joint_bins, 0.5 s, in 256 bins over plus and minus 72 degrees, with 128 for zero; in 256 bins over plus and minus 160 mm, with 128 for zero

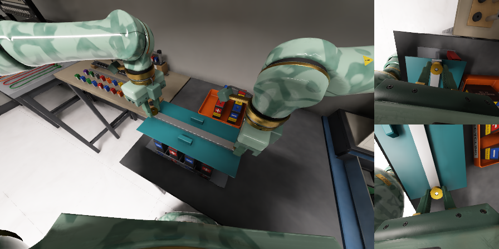R joints 115 39 -94 136 -111 104 0, 332 -127 146, 0 0 -100, 90 -43 0, 27. L joints 112 38 -94 113 134 -108 -12, 449 140 146, 0 0 -100, 86 -52 0, 27. Torso joints 277. Base. Head 4 53. Camera 166 6 453, 60 4 -80, 7 -100 0

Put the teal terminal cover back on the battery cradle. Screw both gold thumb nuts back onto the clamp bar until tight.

118 128 138 128 120 139 227 0 111 127 148 127 131 107 34 0 128 128 128 128 128 128
